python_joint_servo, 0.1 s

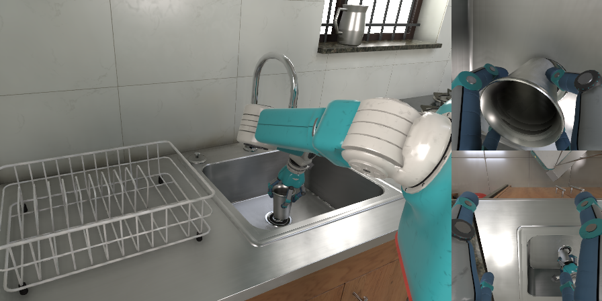R joints 94 13 -51 79 86 -112 -7, 417 41 417, 0 0 -100, 0 100 0, 126, tips 0 -73 123, 72 0 123, 0 72 123, -72 0 123. L joints 54 58 -75 74 -115 64 -40, 522 449 74, 14 22 -97, 26 -95 -18, 60, tips 0 36 123, 36 0 123, 0 -37 122, -37 0 123. Torso joints 426. Camera -469 367 686, 87 25 -42, 30 -95 4
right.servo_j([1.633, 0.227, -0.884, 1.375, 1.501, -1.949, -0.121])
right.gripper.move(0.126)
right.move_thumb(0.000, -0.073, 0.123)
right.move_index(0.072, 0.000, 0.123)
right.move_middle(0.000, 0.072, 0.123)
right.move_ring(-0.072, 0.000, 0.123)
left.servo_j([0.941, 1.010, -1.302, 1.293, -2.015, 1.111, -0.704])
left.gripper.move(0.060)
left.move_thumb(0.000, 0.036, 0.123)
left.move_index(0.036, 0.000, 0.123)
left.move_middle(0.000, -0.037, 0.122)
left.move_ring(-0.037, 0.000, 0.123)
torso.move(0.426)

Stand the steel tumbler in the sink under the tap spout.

right.servo_j([1.633, 0.227, -0.885, 1.374, 1.500, -1.949, -0.122])
left.servo_j([0.940, 1.008, -1.302, 1.288, -2.015, 1.109, -0.707])
left.gripper.move(0.045)
left.move_thumb(0.000, 0.033, 0.122)
left.move_index(0.031, 0.000, 0.122)
left.move_middle(0.000, -0.032, 0.121)
left.move_ring(-0.032, 0.000, 0.122)
